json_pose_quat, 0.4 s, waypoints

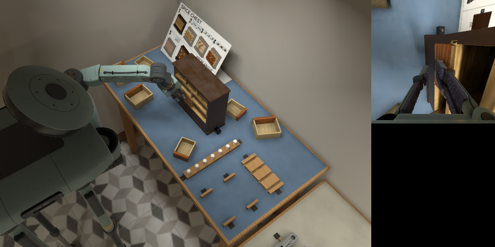R 679 143 107, 42 0 -91, 91 -1 42, 20. Base. Camera 99 -714 1339, 34 47 -82, 81 -59 0
{"arm": {"position": [0.679, 0.143, 0.107], "rotation": [0.150, 0.694, 0.687, 0.155], "gripper": 0.020}, "base": [0.000, 0.000, 0.000]}

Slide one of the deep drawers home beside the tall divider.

{"arm": {"position": [0.683, 0.144, 0.107], "rotation": [0.151, 0.694, 0.686, 0.157]}}
